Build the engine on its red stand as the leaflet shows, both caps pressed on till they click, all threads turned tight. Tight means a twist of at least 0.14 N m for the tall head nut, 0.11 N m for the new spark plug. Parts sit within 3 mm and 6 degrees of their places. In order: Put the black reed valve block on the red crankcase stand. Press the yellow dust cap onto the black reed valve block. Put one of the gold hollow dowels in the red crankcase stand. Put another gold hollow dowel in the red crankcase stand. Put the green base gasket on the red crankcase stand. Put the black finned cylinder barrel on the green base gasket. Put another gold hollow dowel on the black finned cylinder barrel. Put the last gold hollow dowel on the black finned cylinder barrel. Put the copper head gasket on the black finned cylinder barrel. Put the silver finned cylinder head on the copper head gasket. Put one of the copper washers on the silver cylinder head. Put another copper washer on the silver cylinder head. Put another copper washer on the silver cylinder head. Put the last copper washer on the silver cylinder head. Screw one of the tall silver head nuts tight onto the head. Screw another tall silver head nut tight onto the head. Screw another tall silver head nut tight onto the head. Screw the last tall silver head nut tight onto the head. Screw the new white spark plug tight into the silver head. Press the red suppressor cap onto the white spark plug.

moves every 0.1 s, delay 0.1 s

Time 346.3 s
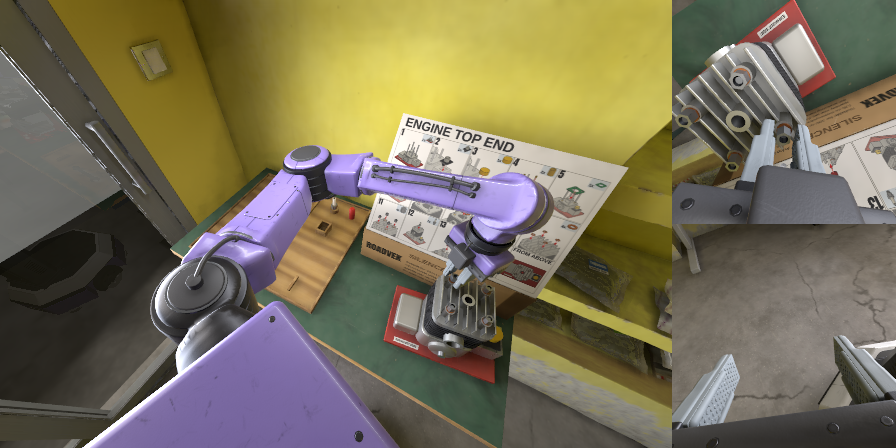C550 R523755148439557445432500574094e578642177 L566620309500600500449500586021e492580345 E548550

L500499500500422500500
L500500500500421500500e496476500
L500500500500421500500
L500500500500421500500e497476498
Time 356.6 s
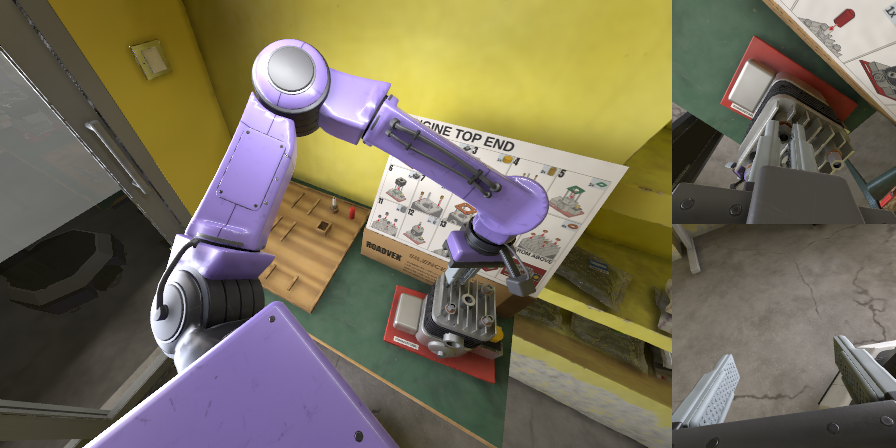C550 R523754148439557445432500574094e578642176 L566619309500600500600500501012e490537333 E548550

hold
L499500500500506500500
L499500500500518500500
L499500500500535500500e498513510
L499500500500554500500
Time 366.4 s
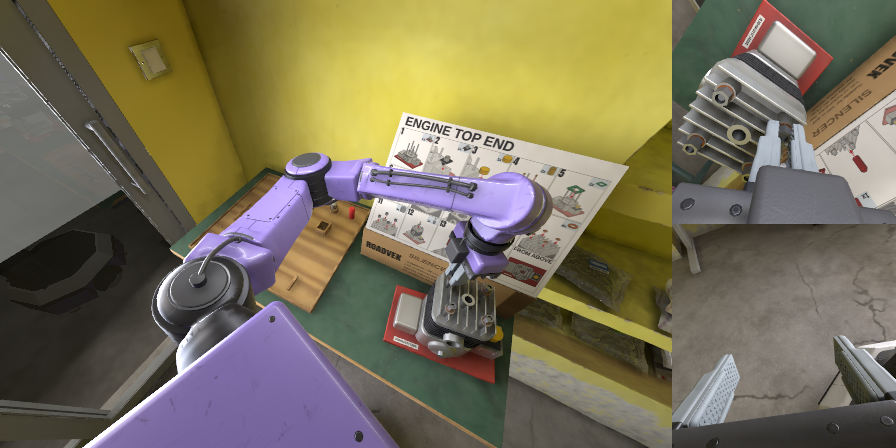C550 R523754148439557445432500574094e579642176 L566620309500600500493500600012e492583345 E548550

hold
hold
L498500499500501500511
hold
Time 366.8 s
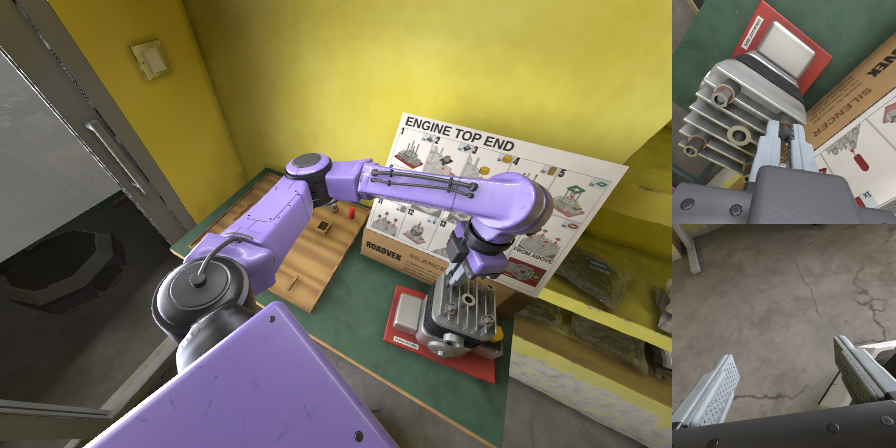C550 R523754148439557445432500574094e579642176 L566620309500600500494500600015e492584345 E548550

L499500499
hold
hold
hold
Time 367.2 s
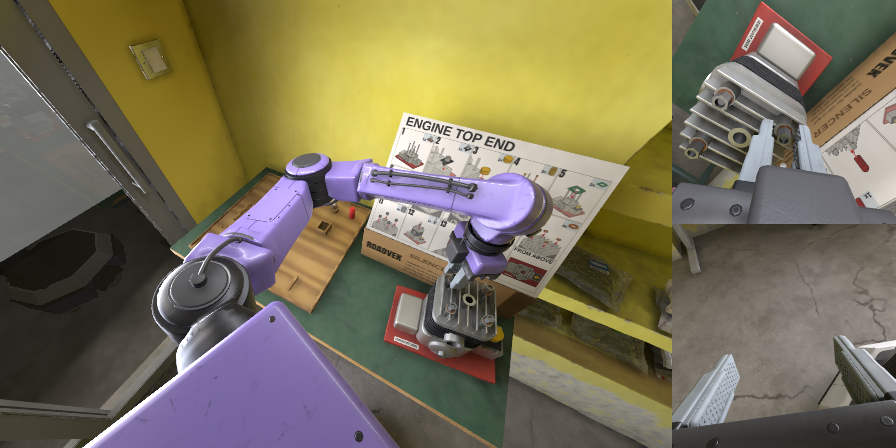C550 R523754148439557445432500574094e579642176 L566620309500600500495500600023e492584345 E548550

hold
hold
L498488501500498500500
L496478503500495500500
L487477509500485500500
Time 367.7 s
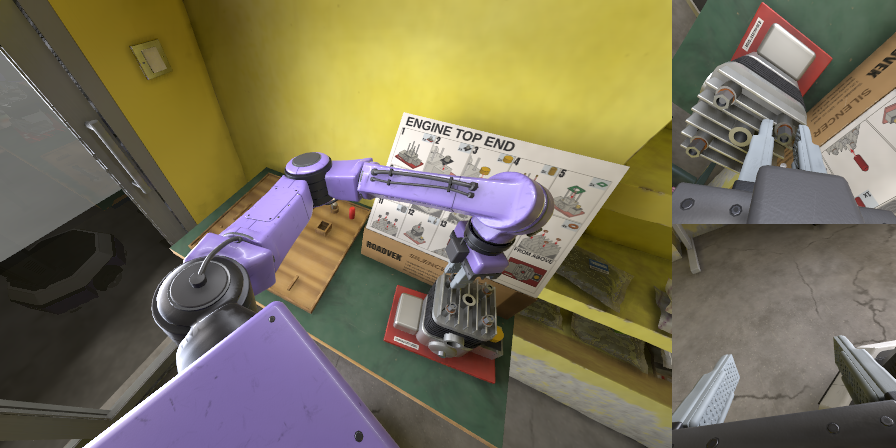C550 R523754148439557445432500574094e579642176 L565618309500600500494500600023e492583345 E548550

L475486515499473500500
L460494525499456500500e453485513
L448498532499443500500e436486513
L439499538500433501500e427485509
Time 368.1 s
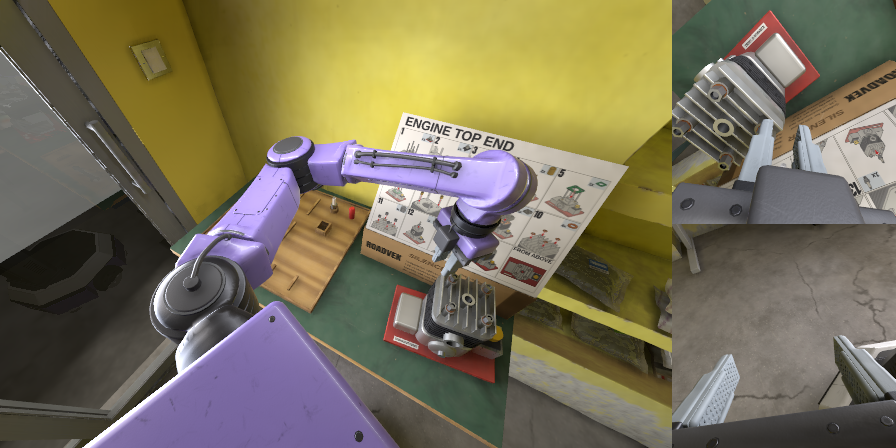C550 R523754149439557445432500574094e579642177 L557614315500600500463500593023e484577348 E548550

L434500540500428501500e421486503
L433500540500426501500e418488496
L433500541500425501500e419493489
L433500541499425501500
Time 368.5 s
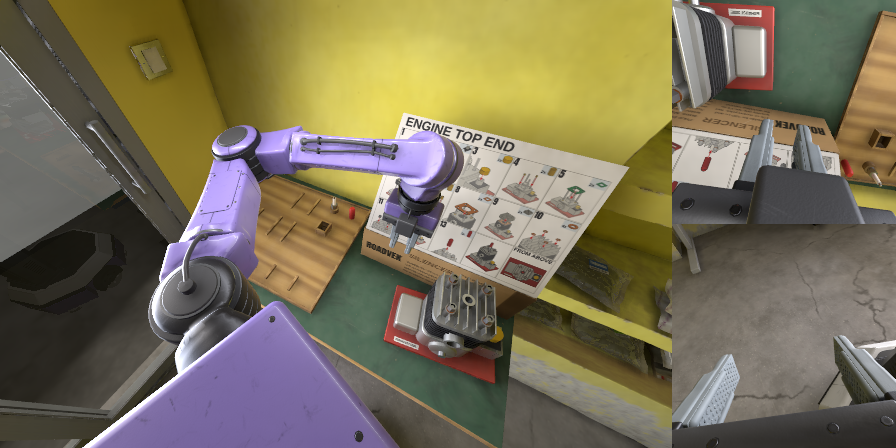C550 R523755148439557445432500574094e579642176 L537614327501600500408501539023e460573349 E548550

L433501542499425501510
L435502543499425501500
L439504545500425501500
L450510551500425501500
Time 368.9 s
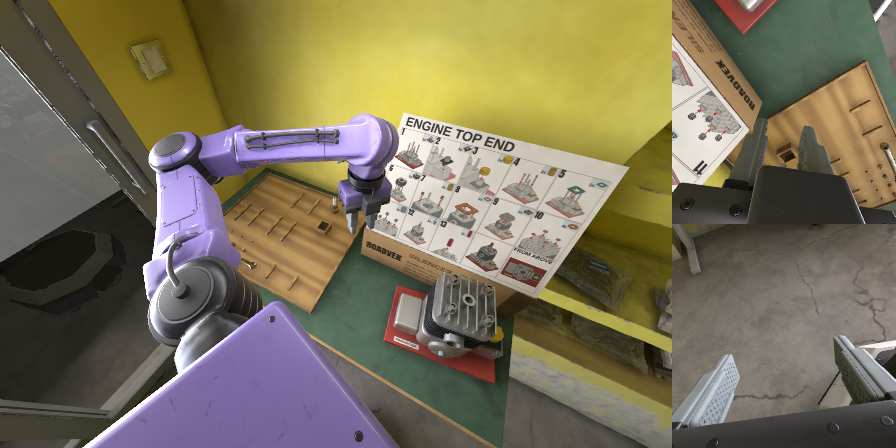C550 R523755148439557445432500574094e579642176 L516614341501600499409501459033e435572343 E548550

L461517558500425501500
L475526567500425501500
L486532573500426501500
L493536578500426501500
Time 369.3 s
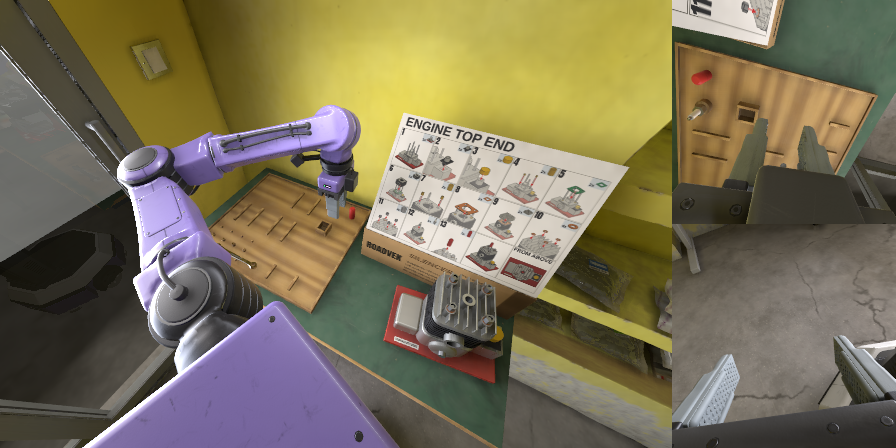C550 R523755148439557445432500574094e579642177 L504619359501600499469500405033e424575336 E548550

L495537579500426501500
Re500500501 L496537579501426501500e527503516
L496536576501429501500
L497532566502438501500
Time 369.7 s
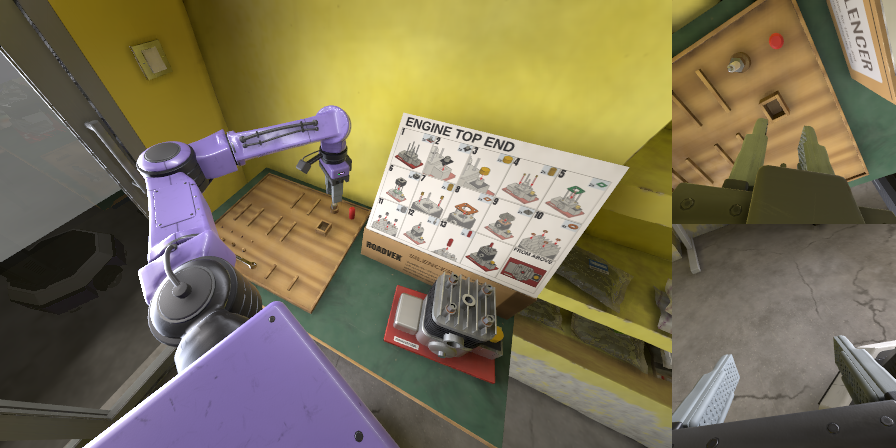C550 R523755148439557445432500574094e579642176 L503631384500600499549499413033e430575340 E548550

L498527553502450500500
L499526536502466500500
L500527521502480500500
L500522510
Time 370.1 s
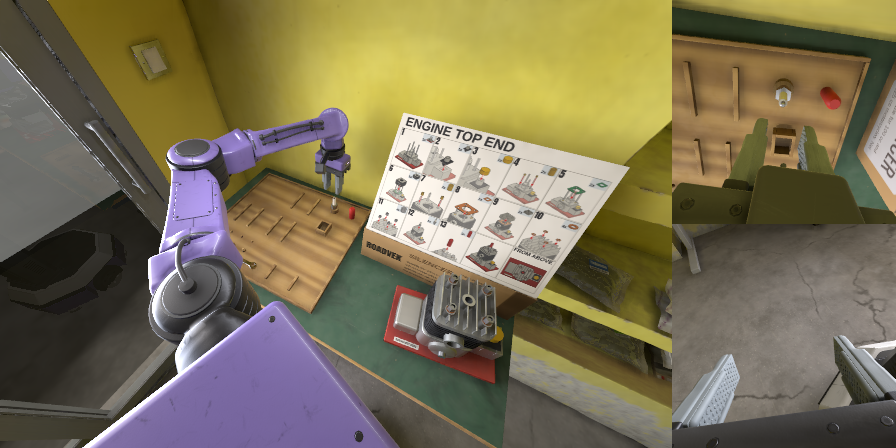C550 R523755148439557445432500574094e579642177 L502640400500600499587500450033e439576344 E548550

L500513504
hold
hold
hold
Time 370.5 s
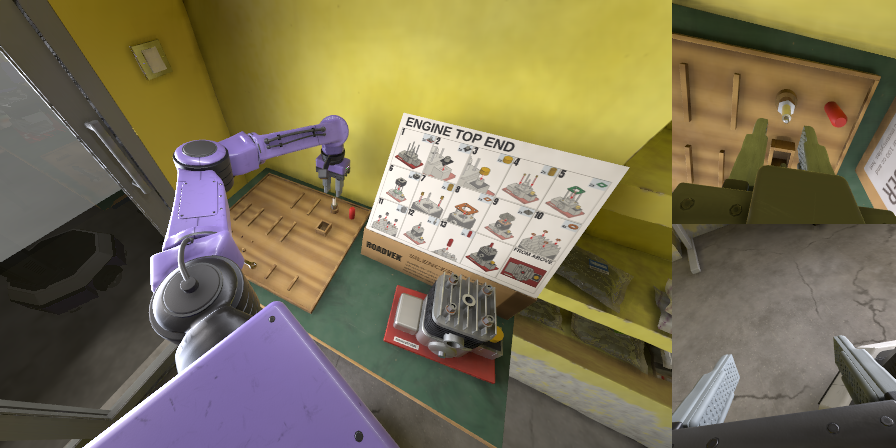C550 R523755148439557445432500574094e579642177 L502645402500600500589500454033e441577345 E548550

L502508501500500499500
L503516501500501499500
L503521501
L502520501
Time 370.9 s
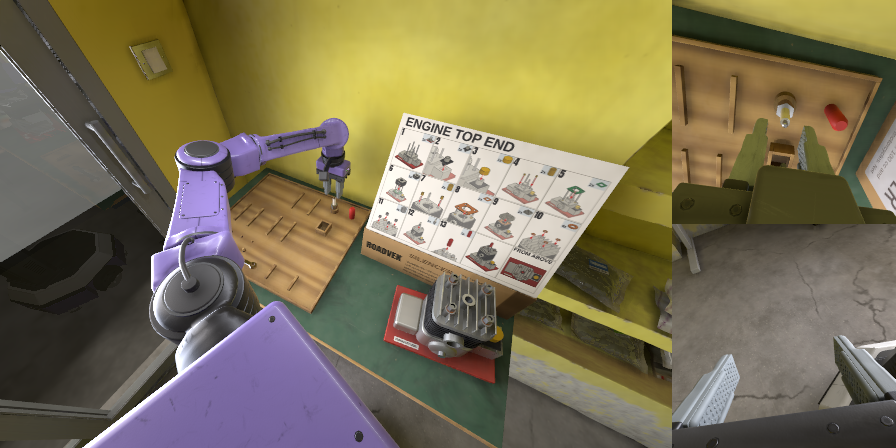C550 R523755148439557445432500574094e579642177 L502647402500600500589500454033e442578346 E548550

L501520500
L500523500
L500525500
L500524500e506509502
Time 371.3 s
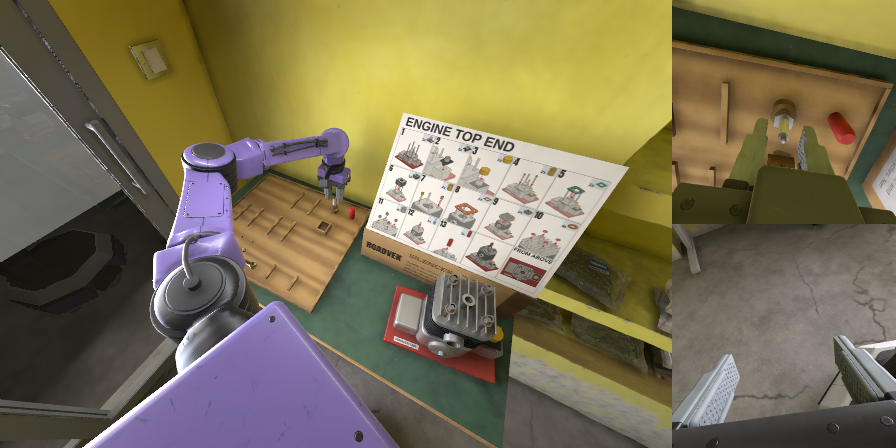C550 R523755148439557445432500574094e579642177 L503654402500600500588500453033e443579346 E548550

L500519500e505508502
L500513500e503507501
hold
hold
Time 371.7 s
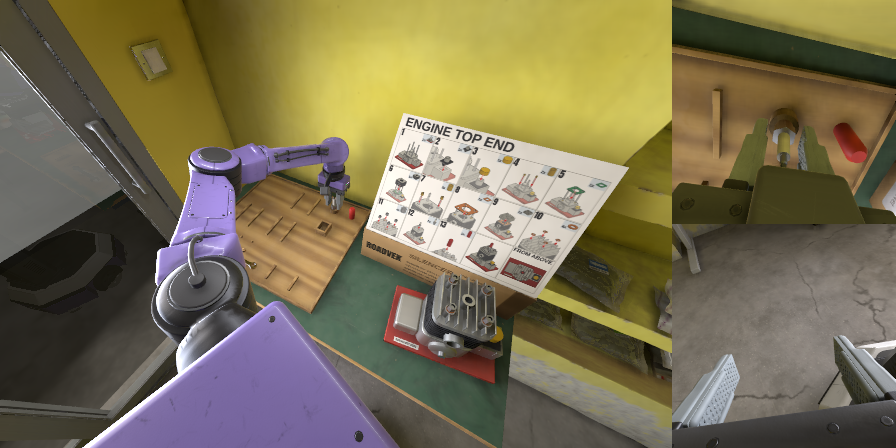C550 R523755148439557445432500574094e578642177 L503661402500600500588500453033e445581346 E548550

hold
hold
L500500500500500500467
hold
hold
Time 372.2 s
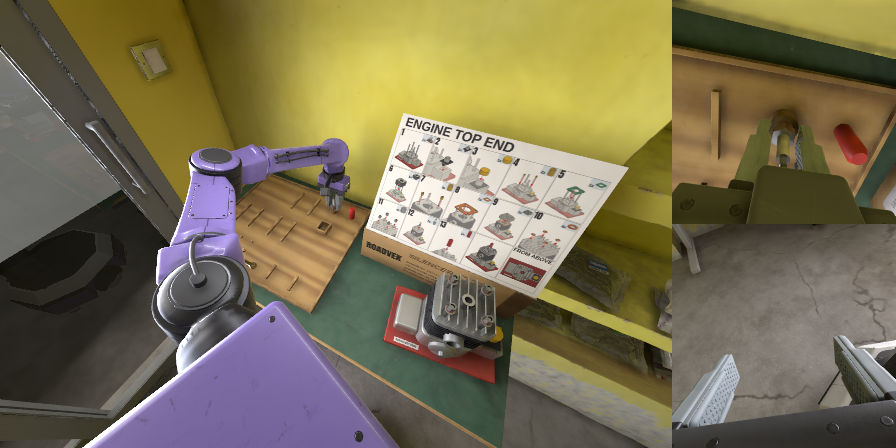C550 R523755148439557445432500574094e578642177 L503661402500600500588500453020e445582346 E548550

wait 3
L500487498
L500474496
L501466487500499500500
L501464476499497500500
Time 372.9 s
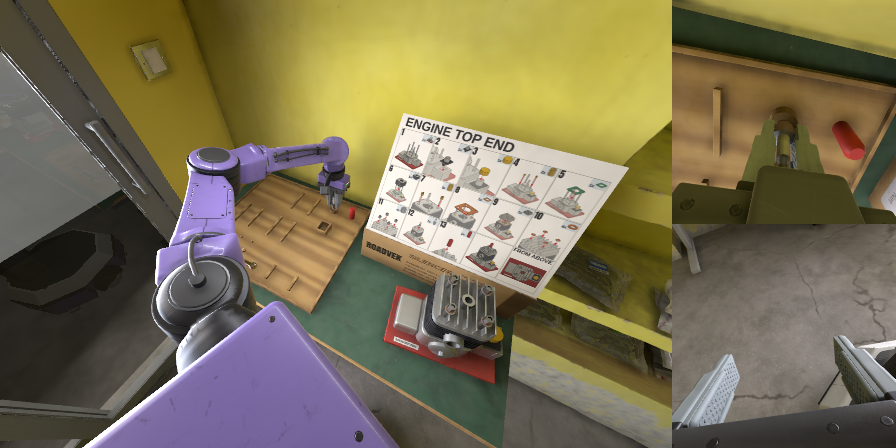C550 R523755148439557445432500574094e578642176 L503658402500600500588500453020e443581346 E548550

L501459462499496500500
L501452451499495500500
L501446442499494500500
L502442437499494500500
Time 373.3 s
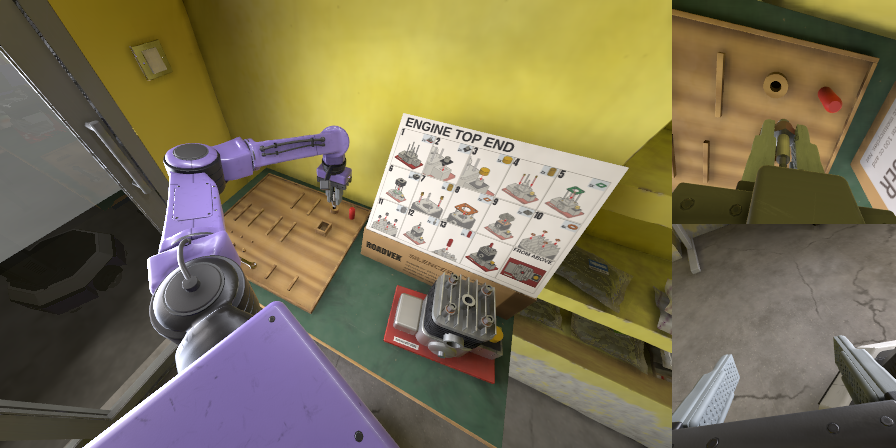C550 R523755148439557445432500574094e578642177 L503645392501600500590499457020e436577343 E548550

L502441434499494501500
L502441434499494501500
L503441435499494501500
L504443436499493501500
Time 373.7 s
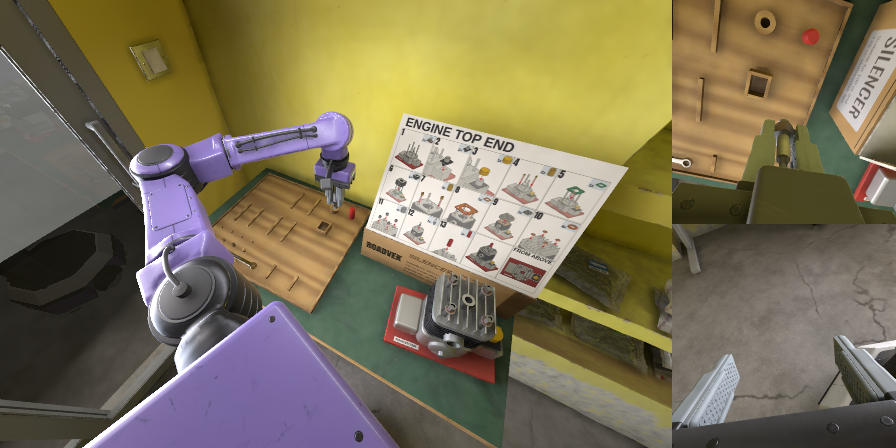C550 R523755148439557445432500574094e578642177 L504627372501600501593499463020e427575338 E548550

L512449437499493501500
L522458438499493501500
L538471441499493501500e532486519
L551482443499492500500e547484524
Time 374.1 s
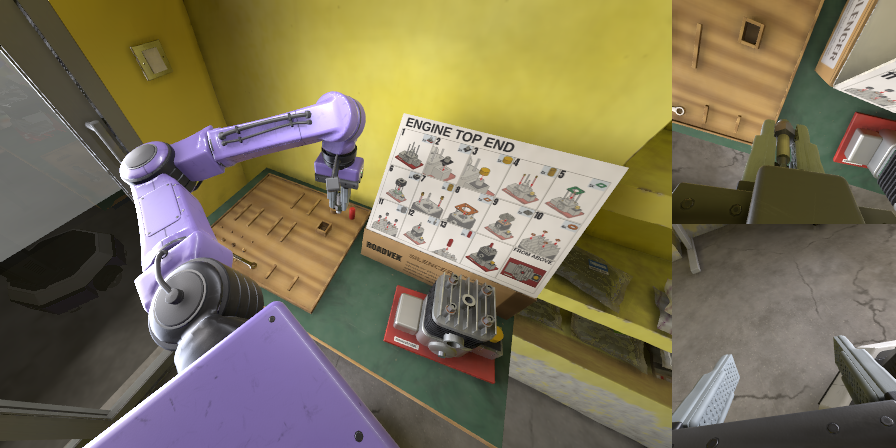C550 R523755148439557445432500574094e579642177 L507610352501600501595499470020e426573338 E548550

L562492444499492500500e561481526
L567497445499491499500e570479523
L570499445500491499500e576480519
L571499446500491499500e582480512
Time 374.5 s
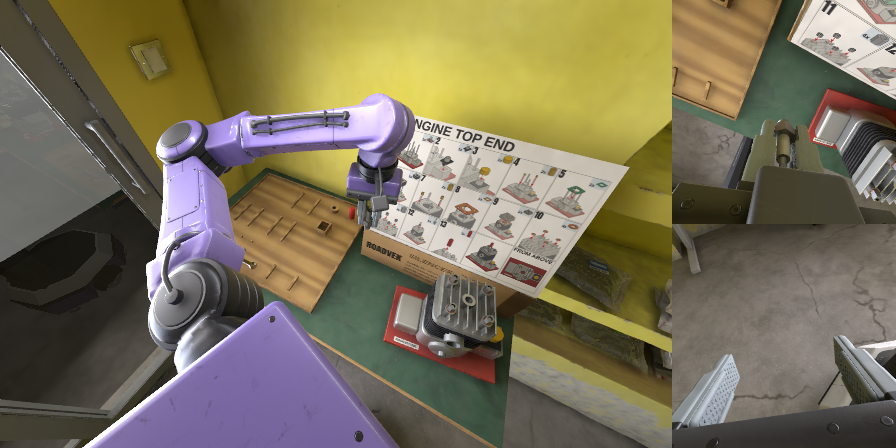C550 R523754148439557445432500574094e579642177 L524605334500600500598500478020e443567345 E548550

L571499445500491499500e585481504
L571500445500491499500e584481496
L570500446500492499500e582483488
L568500448499492499500e579480479
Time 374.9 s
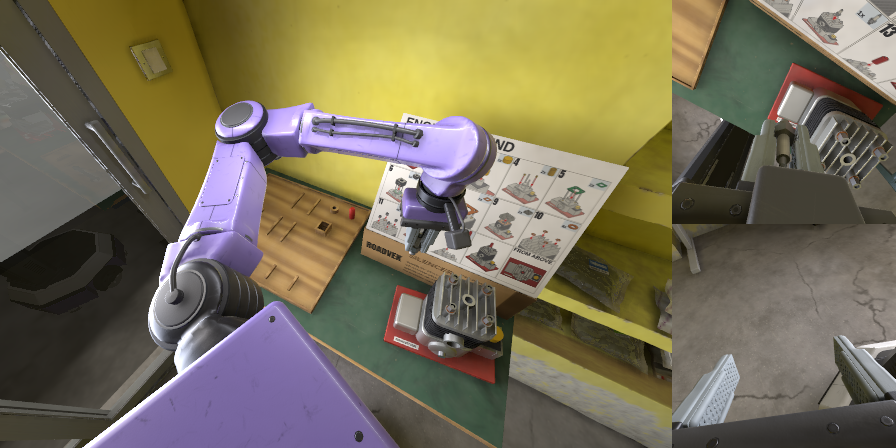C550 R523755148439557445432500574094e579642177 L547605317500600501599501488020e470560348 E548550

L559500455499493499500e565479476
L548502463500494498500e550478475
L532509475500496498500e531484482
L518517486
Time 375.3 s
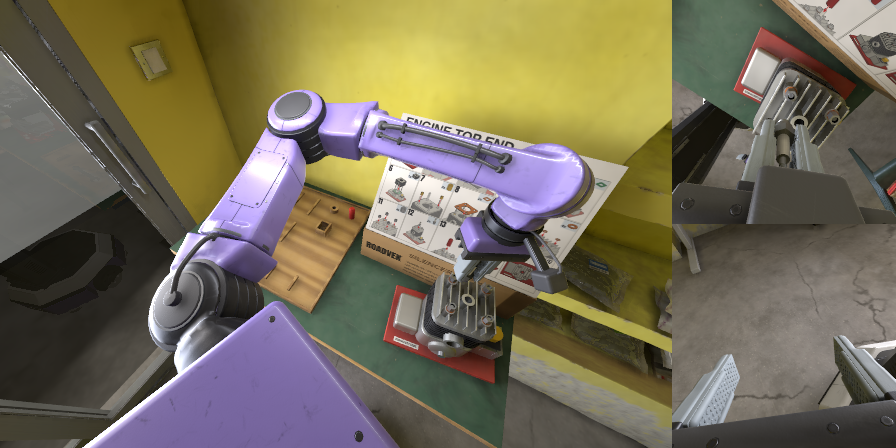C550 R523755148439557445432500574094e578642177 L566605303499600500600501496020e492554341 E548550

L508516494
L503511499
hold
hold
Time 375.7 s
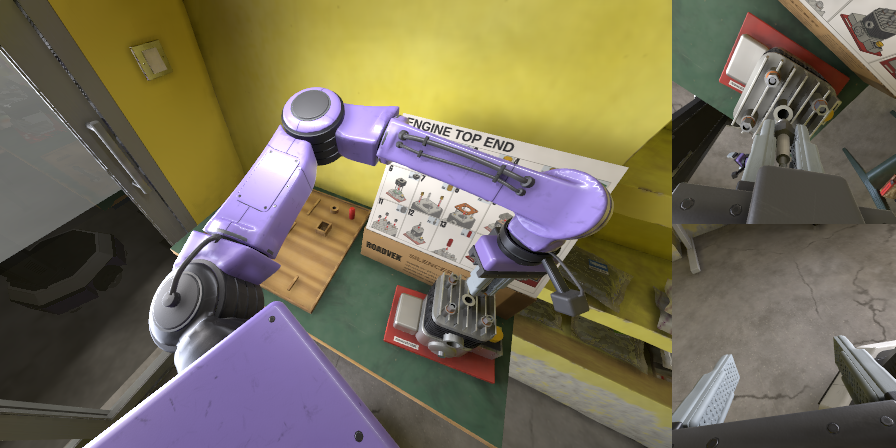C550 R523755148439557445432500574094e578642177 L571610299500600500600500498020e497552339 E548550

hold
L500508499
L499515499
L499520498
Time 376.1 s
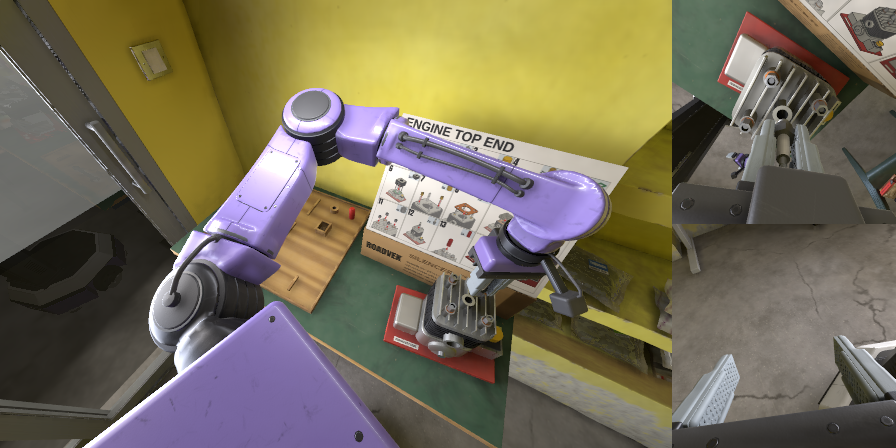C550 R523755148439557445432500574094e578642177 L571611299501600500600499498020e497553339 E548550

L499519499
L499515499
L499510499e502507501
L500506500e501506501
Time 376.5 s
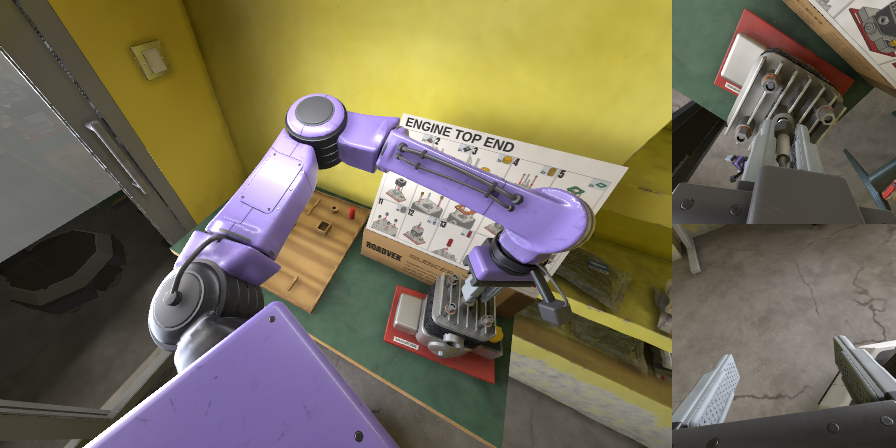C550 R523755148439557445432500574094e578642177 L571617298501600500600499498020e497555339 E548550

hold
L500501499
hold
hold
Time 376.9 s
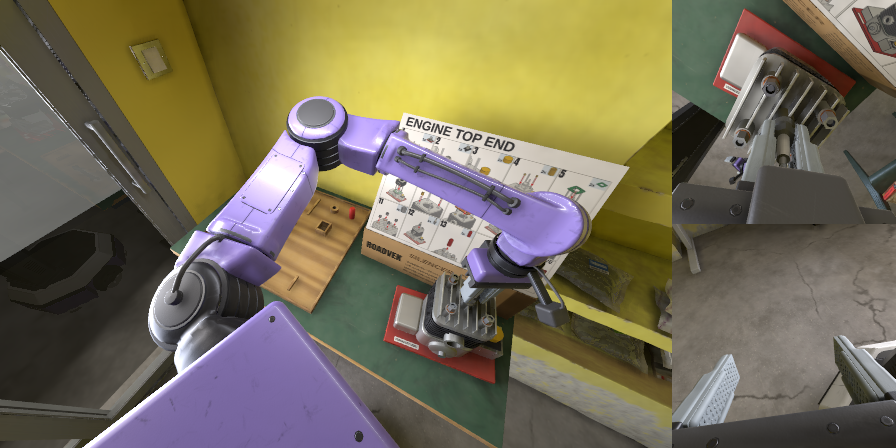C550 R523754148439557445432500574094e579642177 L571618299501600501600499498020e498556340 E548550

L500501499500512500500
L500500499500526500500e501511503
L500500499500547501500
L500500499500562501500e502526506
L500500499500573500500
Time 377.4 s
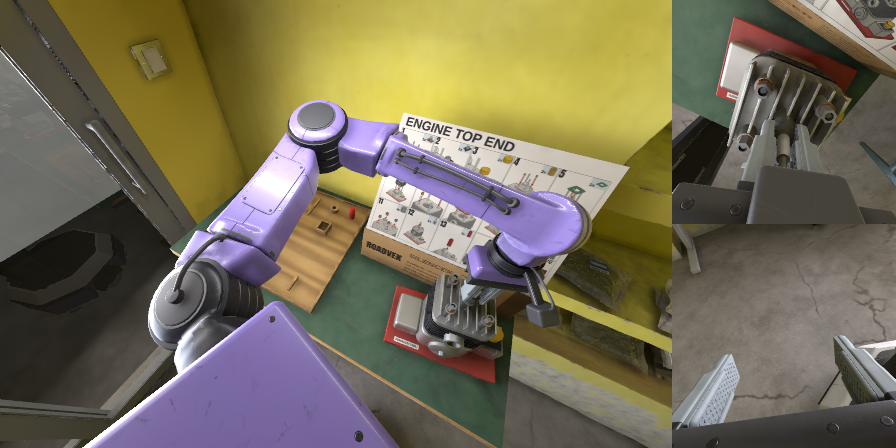C550 R523754148439557445432500574094e579642177 L571618298500600501597500476020e498558340 E548550

L500500499500577500500e504532504
L500500499500579500500
L500500499500579500500e505532501
L499500500500579500500
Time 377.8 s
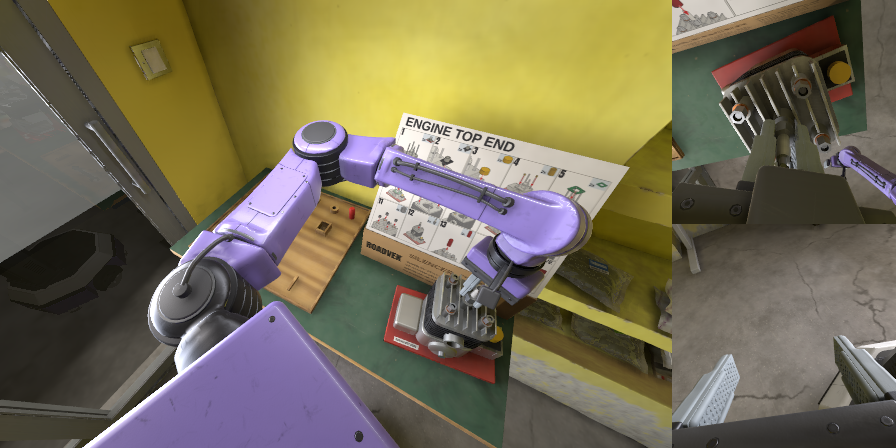C550 R523754148439557445432500574094e579642176 L571618298501600500549500413020e498567341 E548550

L499500500500580500500e505532498
L499500500500580500500e504533498
L500500500501579500500
L500500500501579500500e507531494
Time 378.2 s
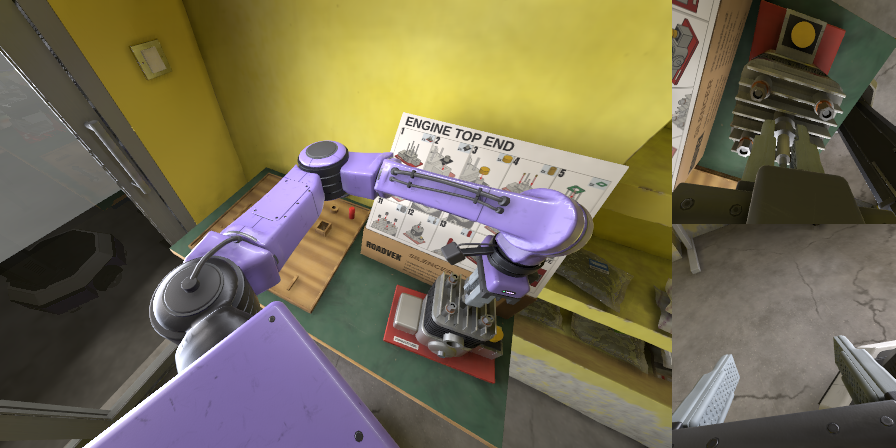C550 R523754148439557445432500574094e579642177 L570618298500600500464500407020e499577342 E548550

L500500500500578500500
L500500500500579500500
L500500500500579499500
L500500500500579499500e502510497
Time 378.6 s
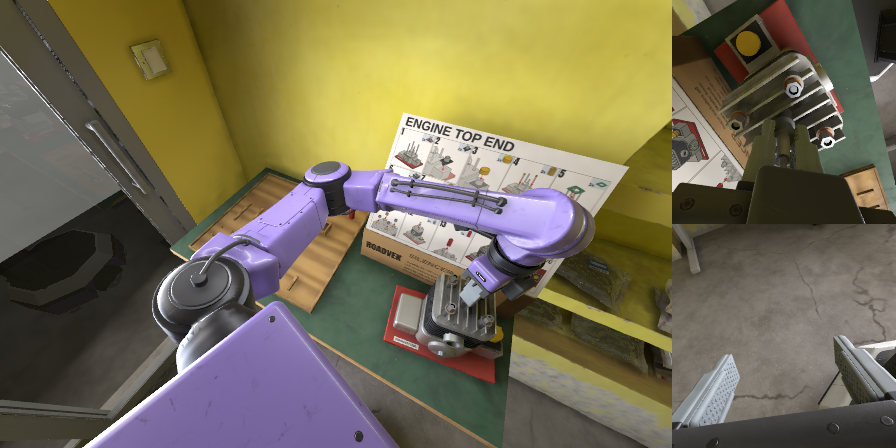C550 R523754148439557445432500574094e579642177 L570618298500600500405500468020e501586340 E548550

L500500500500578499500e500504499
L500501500500578499500e500500500
L500501500500578499500e500500500
L500501500500578499500e500500500
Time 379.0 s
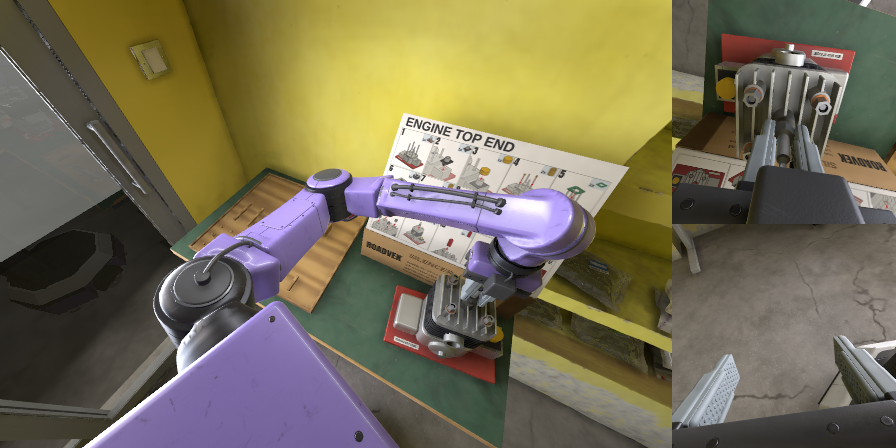C550 R523755148439557445432500574094e579642177 L571618298500600500414500552020e502589339 E548550

L500501500500579499500e499502500
L500501500500579499500e500504499
L500501500500577499500e500504499
L500500500500567499500
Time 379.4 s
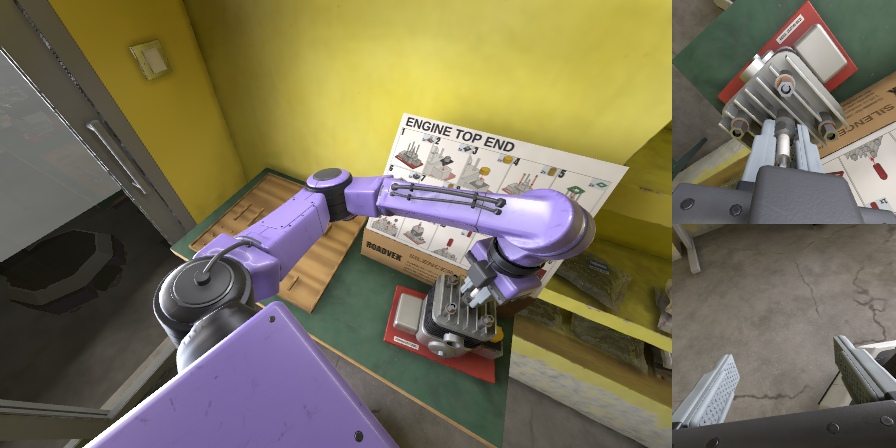C550 R523755148439557445432500574094e579642177 L571618298500600500484500599020e502589339 E548550

L500500500500553499500e500499500
L500500500500533499500
L500501500500517500511
hold
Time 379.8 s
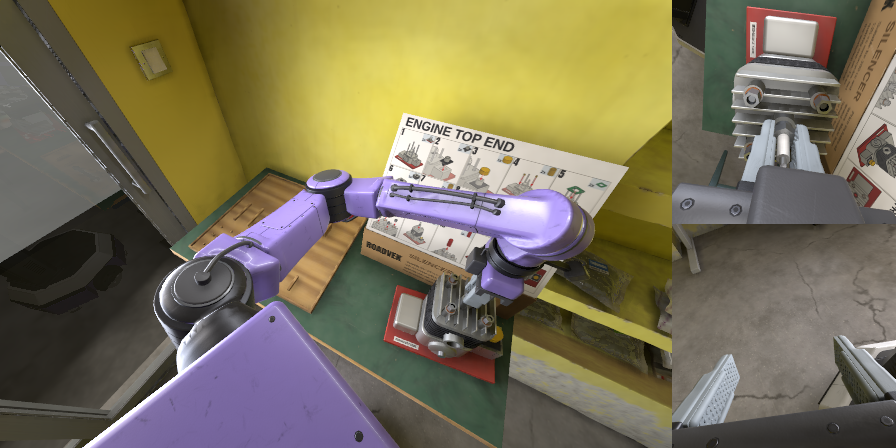C550 R523755148439557445432500574094e578642177 L571618298500600500547500588020e502589339 E548550

hold
hold
L500499499500498500500
L500499499500488500500
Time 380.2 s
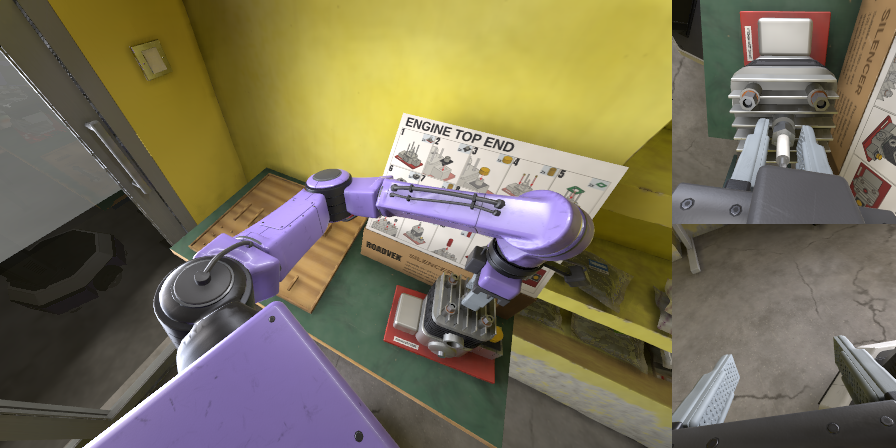C550 R523755148439557445432500574094e578642177 L571618298500600500552500586031e502589339 E548550

L500499500500474500500
L500500500500455500500
L500500501500439500500e496478505
L500500500499428500500
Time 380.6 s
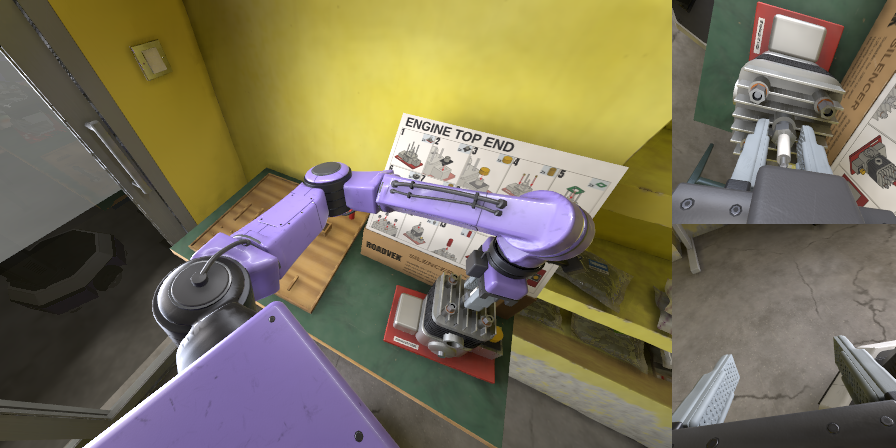C550 R523755148439557445432500574094e578642177 L571618298500600500523500597031e501585340 E548550

L500500501500423499500e495473505
L500500500500422499500
L500499500500422500500e497471501
L500499500500422500500
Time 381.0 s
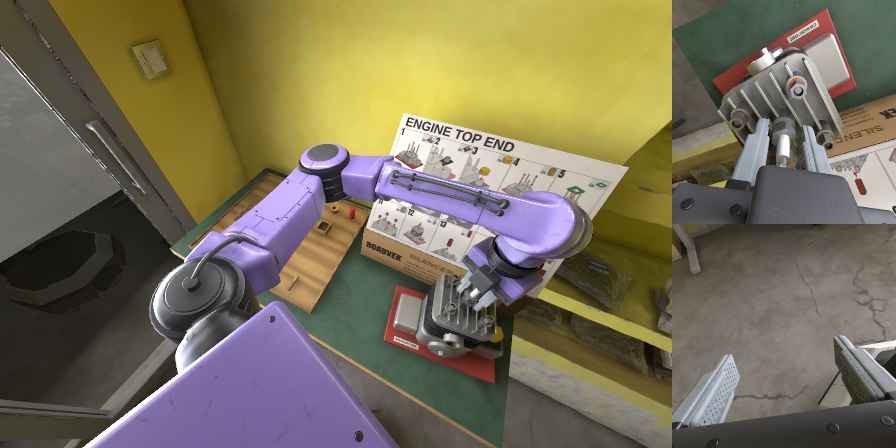C550 R523755148439557445432500574094e578642177 L571619298500600500443500582031e500577342 E548550

L500499500499421500500e497472499
L500500501500421500500
L500500500500421500500e497472497
L500500500500422500500
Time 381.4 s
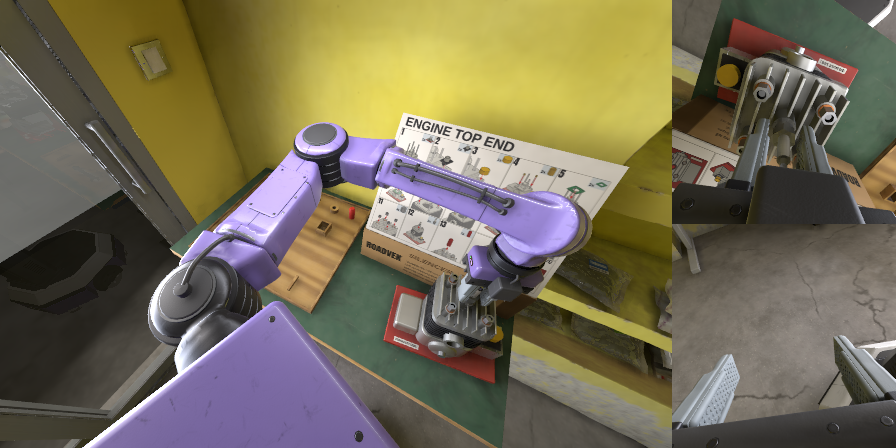C550 R523755148439557445432500574094e579642177 L571618298500600500400500509031e499567342 E548550

L500499500500422500500e497472495
L500499500500422500500
L499499500500422500500e498472492
L500500500500421500500
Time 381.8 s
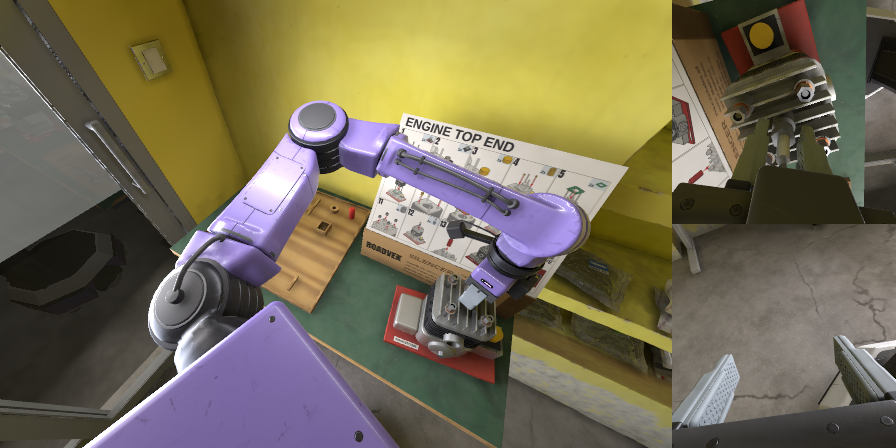C550 R523755148439557445432500574094e578642177 L571618298500600500429500429031e498558340 E548550

L500500500500421500500e497472490
L500499500500421500500
L500499500500422500500e498472487
L500499500500422500500
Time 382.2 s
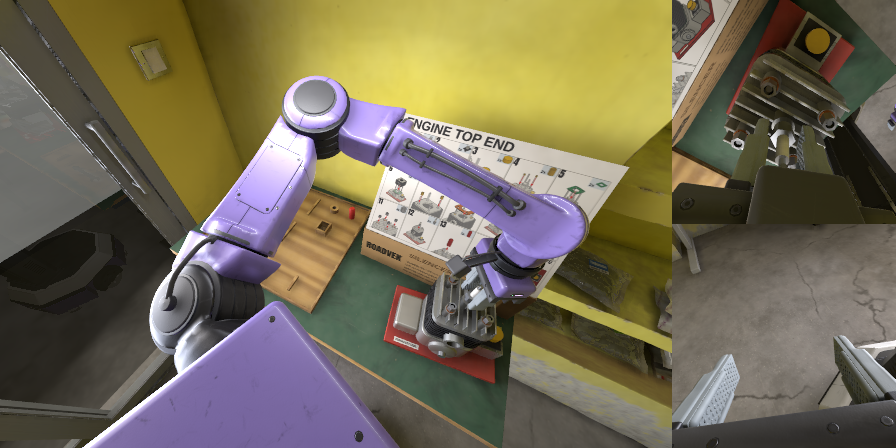C550 R523755148439557445432500574094e579642177 L571618298500600500509500400031e497548336 E548550

L500500500500422499500e499471483
L500500501500421499500
L500500500500423499500e499472479
L500499501499434500500
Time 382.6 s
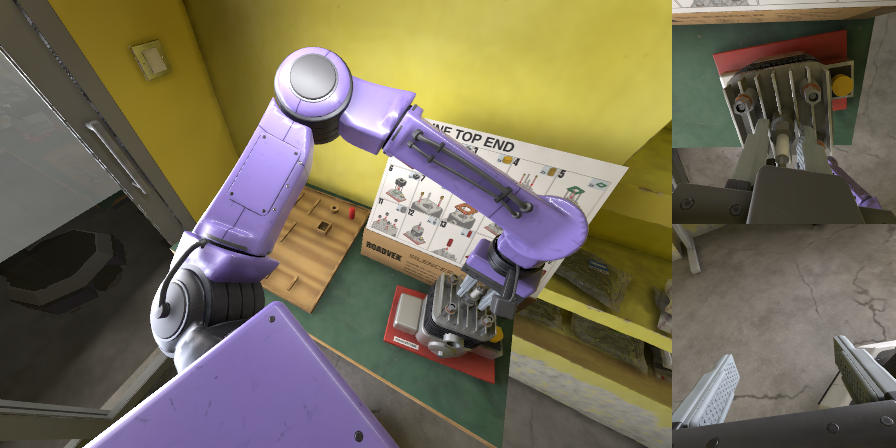C550 R523755148439557445432500574094e578642177 L571619298500600500582500443031e497538331 E548550

L500499500499448500500
L500499501500467500500
hold
hold
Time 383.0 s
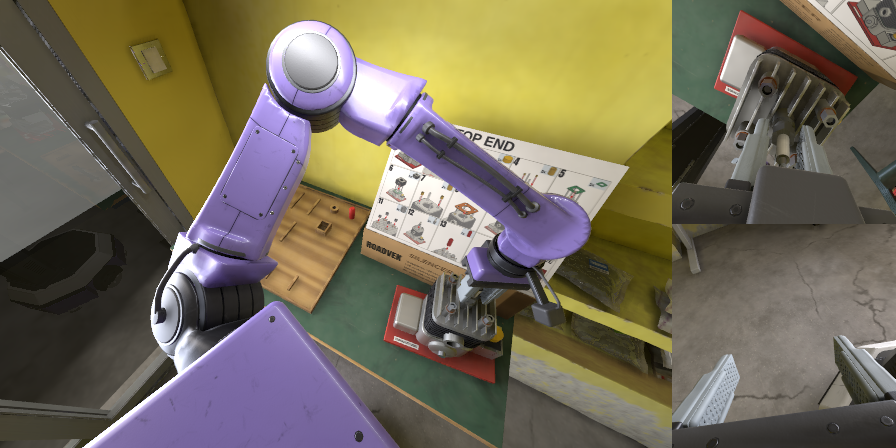C550 R523754148439557445432500574094e579642177 L571618298500600500600500495031e498531325 E548550

hold
hold
hold
L500500500500500500470
hold
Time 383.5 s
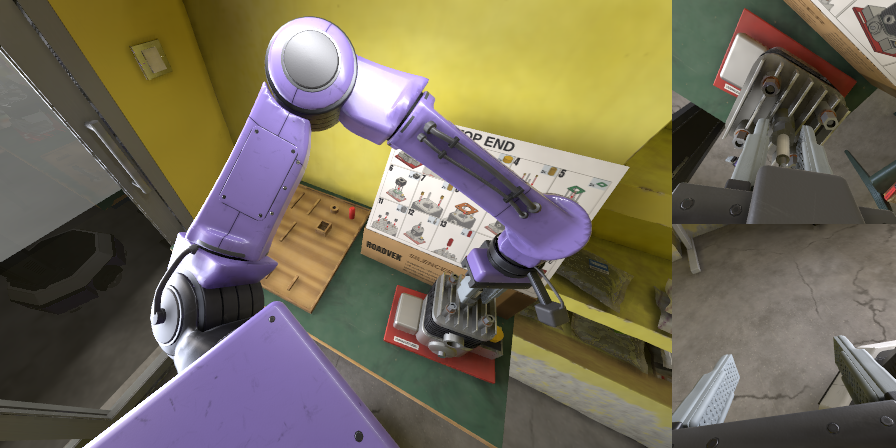C550 R523754148439557445432500574094e579642177 L571618299500600500600500498031e498530324 E548550

hold
hold
L500500500500506500500
L500500499500518500500e499509509
L500500499500535500500
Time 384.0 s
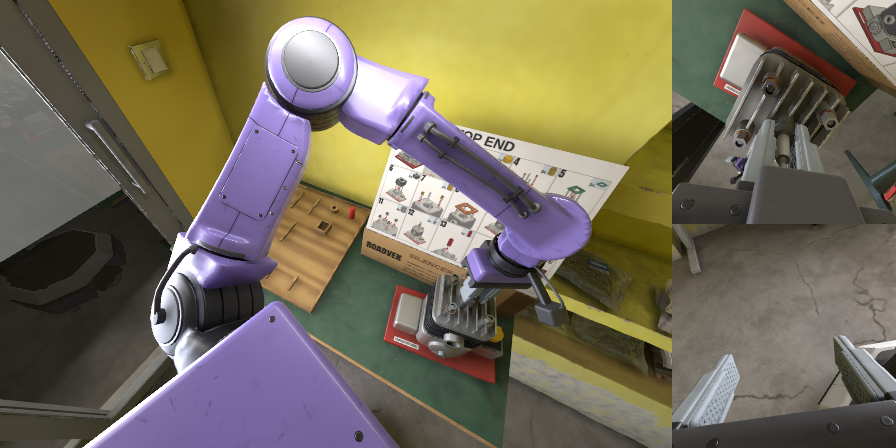C550 R523754148439557445432500574094e579642177 L571618299500600500600500497020e498530324 E548550

L500500499500554500500e499523521
L500500499500567500500
L500500499500574500500e500531523
L500500499500577500500
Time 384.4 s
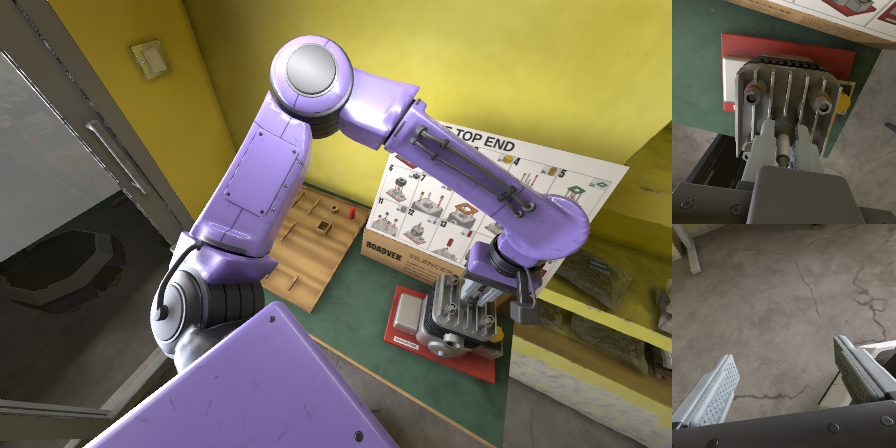C550 R523754148439557445432500574094e579642176 L571618298500600500587500450020e497536329 E548550

L500500500500578500500e500533520
L500500500500578500500
L499500500500578500500e501532515
L499500500500578500500
